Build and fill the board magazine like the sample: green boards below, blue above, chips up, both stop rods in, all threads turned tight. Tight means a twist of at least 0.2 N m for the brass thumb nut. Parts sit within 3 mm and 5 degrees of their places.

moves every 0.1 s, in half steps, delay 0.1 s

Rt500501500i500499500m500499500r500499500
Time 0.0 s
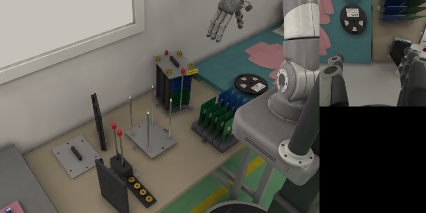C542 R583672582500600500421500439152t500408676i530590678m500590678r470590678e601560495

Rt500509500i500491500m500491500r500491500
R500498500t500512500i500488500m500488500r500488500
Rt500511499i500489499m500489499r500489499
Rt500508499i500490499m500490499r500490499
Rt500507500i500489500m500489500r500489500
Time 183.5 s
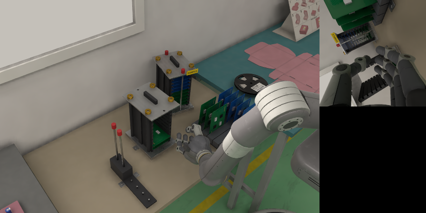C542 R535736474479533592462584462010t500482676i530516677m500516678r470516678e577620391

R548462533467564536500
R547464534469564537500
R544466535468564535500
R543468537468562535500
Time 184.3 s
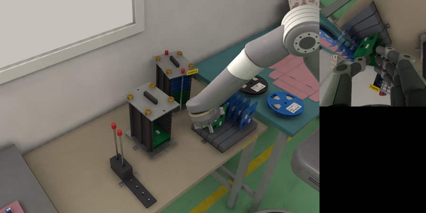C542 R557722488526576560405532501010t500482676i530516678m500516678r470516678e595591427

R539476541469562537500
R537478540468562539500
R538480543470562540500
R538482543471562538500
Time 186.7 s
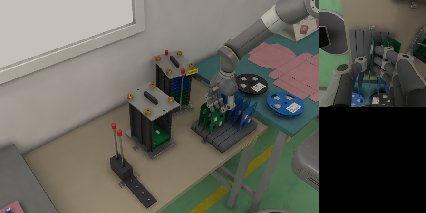C542 R571726505499600501436499577004t500485676i530512677m500512678r470512678e619583458

Rt500500499i500496500m500496500r500495500
Ri500496500m500496500
Rt500509496i500498499m500497498r500497498
Rt500519492i500496498m500495497r500494497
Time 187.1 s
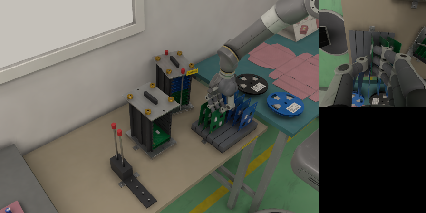C542 R571726505499600501436499577000t500486676i530508678m500508678r470508678e619584458

Rt500525488i500493496m500492495r500491495
R499502502i500492496m500491496
R499490502t500521489m500490495r500490495
R498476499i500491496
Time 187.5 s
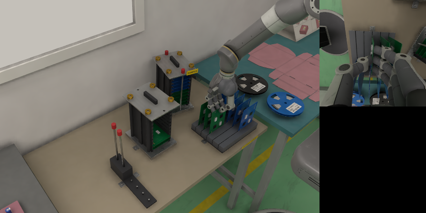C542 R571726505499600500436499577000t500489675i530508677m500508677r470508678e619584458

R496460491502496497500r500489495
R495450476505488491500
R487456446509470480500
R479470416514454471500
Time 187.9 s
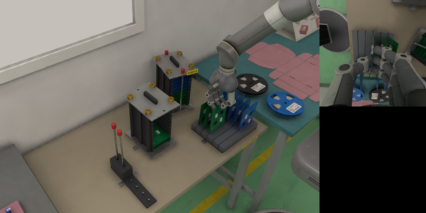C542 R570718503502600502433500574000t500489675i530509677m500508677r470508677e621580453

R473478396521446468500
R473484392523442465500
R474490397526440464500
R473498403527440465500
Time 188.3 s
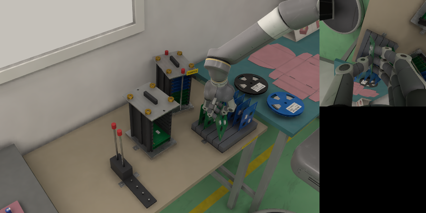C542 R566713482520596521411510544000t500489675i530509677m500508677r470508677e616578438

R474504410526440467500
R476508419528440468500
R475514428530440469500
R475518432532442470500
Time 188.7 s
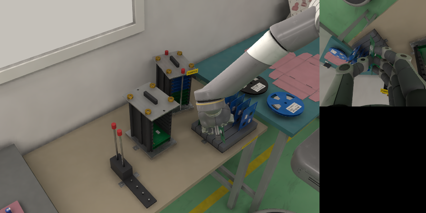C542 R560713464526582551404529504000t500489675i530509677m500508677r470508677e606581424

R474524441533442471500
R476530449533442471500
R477536456535442472500
R477540464536444470500
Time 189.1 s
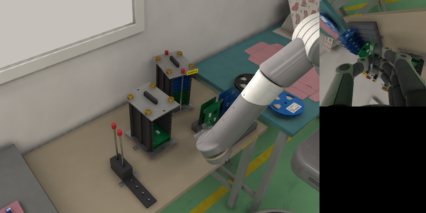C542 R554717451514561578419553473000t500489675i530509677m500508677r470508677e595591407

R476544470536444470500
R476546477538444471500
R479550485538446471500
R478556490539446469500t500520490i500489495
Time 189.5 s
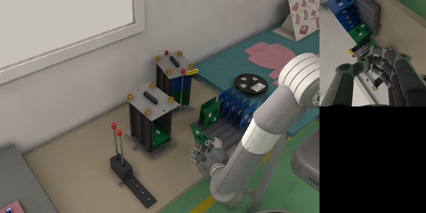C542 R548726444487536592449577463000t500489675i530509677m500508677r470508677e586607387

R476560498540446468500
R476564505540448468500
R477562507540450468500
R476558509536454470500
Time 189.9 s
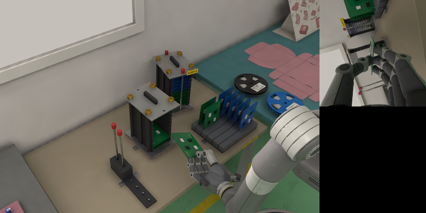C542 R541739443456516588484596475000t500489675i530509677m500508677r470508677e582631369

R478542515525468480500
R481526521514482487500
R485514521506492494500
R491504516
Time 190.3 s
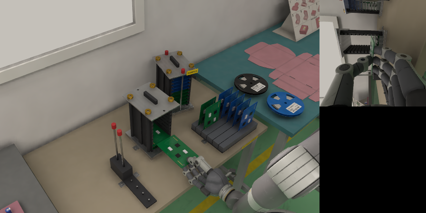C542 R536748445437507577504600494000t500489675i530509677m500508677r470508677e583650360

R496500507
hold
R501500503500500500500
hold
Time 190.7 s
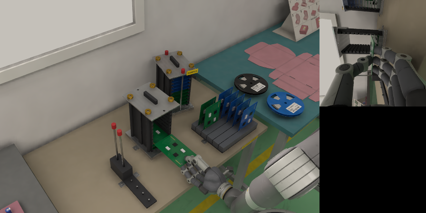C542 R534749447436507576505600495000t500489675i530509677m500508677r470508677e582651361

hold
hold
R498498503
R496500507503500499500
R495500509
